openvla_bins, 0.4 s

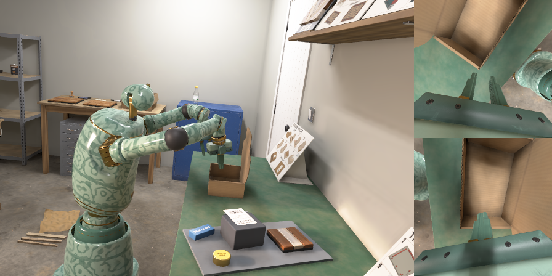R 67 132 1557, 9 94 34, 94 -19 27, 0. L 1 76 1737, 14 96 26, -94 21 -26, 28. Base. Camera 632, 10 -96 -24

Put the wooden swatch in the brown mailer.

128 128 128 128 128 128 0 128 128 128 128 128 128 65 153 45 127
